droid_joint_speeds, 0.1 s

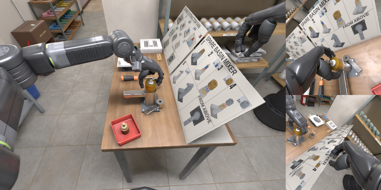R joints 106 48 -75 94 89 -80 19, 521 -193 333, 0 0 -100, 87 49 0, 10, tips 15 34 124, 24 60 125, 6 59 125, -10 41 66, -22 39 59. L joints 92 40 -91 94 91 -53 -3, 521 90 140, 0 1 -100, -55 84 1, 58, tips 15 -10 124, 24 -83 126, 6 -83 126, -10 -41 62, -22 -39 57. Torso joints 307. Base. Head 13 46. Camera 85 18 549, 66 16 -74, 23 -97 -1

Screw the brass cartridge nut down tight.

[0.01, 0.00, 0.00, 0.00, 0.00, -0.01, 0.00, 0.89, 0.000, 0.000, 0.000, 0.000, 0.000, 0.000, 0.000, 0.000, 0.000, 0.000, 0.000, 0.000, 0.000, 0.000, 0.000, 0.34, -0.07, -0.43, 0.45, -1.19, -0.19, 2.45, 0.41, 0.000, 0.000, 0.000, 0.000, 0.000, 0.000, 0.000, 0.000, 0.000, 0.000, -0.001, 0.010, 0.000, 0.000, 0.000, -0.005, 0.000, 0.000, 0.00, 0.00, 0.00]
